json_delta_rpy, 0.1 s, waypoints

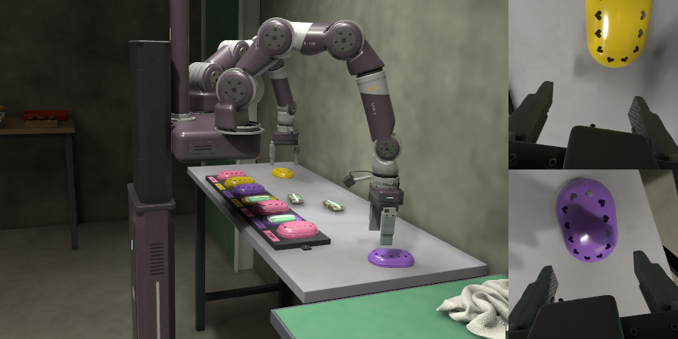R 373 -405 78, 0 0 -100, -29 -96 0, 90. L 452 414 79, -1 0 -100, 99 -15 -1, 90. Base. Camera -335 -1418 520, 33 92 -23, 94 -33 3

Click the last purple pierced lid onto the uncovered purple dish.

{"right": {"position": {"x": 0.0, "y": -0.1, "z": 0.1}, "rotation": {"roll": -0.5, "pitch": -0.1, "yaw": 0.2}}, "left": {"position": {"x": 31.1, "y": 45.4, "z": -0.7}, "rotation": {"roll": 0.3, "pitch": -0.5, "yaw": 14.3}}}
